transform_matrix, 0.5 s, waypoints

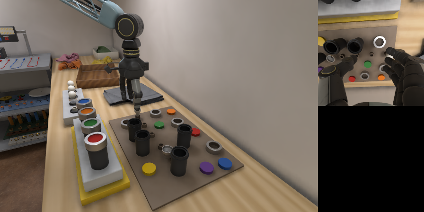R 529 -381 959, 0 0 -100, 89 46 0, 79, tips 0 -52 176, 30 50 178, 0 50 178, -30 50 178. Camera -123 -554 1279, 88 9 -46, 11 -99 2
matrix: -0.458 0.889 0.002 0.529 0.889 0.458 0.003 -0.381 0.001 0.003 -1.000 0.959; gripper: 0.079; thumb: 0.000 -0.052 0.176; index: 0.030 0.050 0.178; middle: 0.000 0.050 0.178; ring: -0.030 0.050 0.178

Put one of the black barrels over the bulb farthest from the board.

matrix: -0.474 0.880 0.000 0.464 0.880 0.474 0.002 -0.566 0.002 0.001 -1.000 0.928; thumb: 0.000 -0.053 0.176; middle: 0.000 0.051 0.178
